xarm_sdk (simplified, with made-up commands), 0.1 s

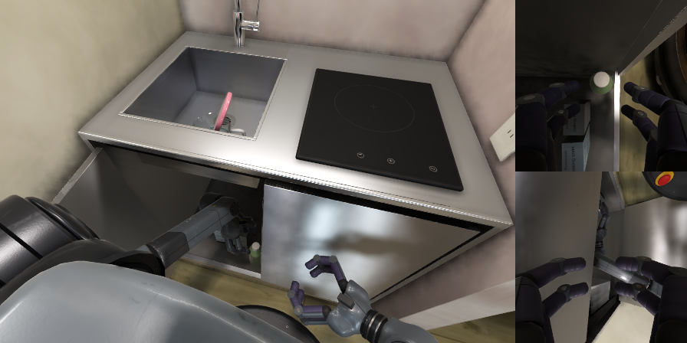R 334 26 566, 24 87 -43, -97 22 -11, 42, tips 22 -31 156, 22 30 156, -22 30 155, -22 -30 156. L 461 278 253, 10 -41 -91, -97 -24 0, 73, tips 22 46 176, 22 -46 176, -22 -46 176, -22 46 176. Camera 117 36 1238, 55 30 -78, 48 -88 0
right.set_servo_cartesian([334.0, 25.5, 566.4, -166.0, 63.5, -90.1])
right.set_gripper_position(235)
right.move_thumb(22.1, -30.7, 155.9)
right.move_index(22.1, 30.3, 155.7)
right.move_middle(-22.1, 30.2, 155.5)
right.move_ring(-22.1, -30.2, 155.8)
left.set_servo_cartesian([461.5, 278.4, 253.1, 179.7, -25.1, -76.2])
left.set_gripper_position(412)
left.move_thumb(21.9, 46.4, 176.0)
left.move_index(22.1, -46.0, 176.0)
left.move_middle(-22.1, -46.4, 175.9)
left.move_ring(-22.1, 46.3, 175.8)

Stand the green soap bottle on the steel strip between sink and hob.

right.set_servo_cartesian([333.9, 25.5, 566.3, -166.0, 63.5, -90.1])
right.set_gripper_position(238)
right.move_thumb(22.1, -30.0, 155.6)
right.move_index(22.1, 31.1, 155.8)
right.move_middle(-22.1, 30.1, 155.6)
right.move_ring(-22.1, -29.8, 155.8)
left.set_servo_cartesian([461.5, 278.6, 253.1, 179.8, -25.2, -76.4])
left.set_gripper_position(414)
left.move_thumb(21.9, 46.3, 176.0)
left.move_index(22.1, -46.8, 175.9)
left.move_middle(-22.1, -46.5, 176.1)
left.move_ring(-22.1, 46.4, 176.1)
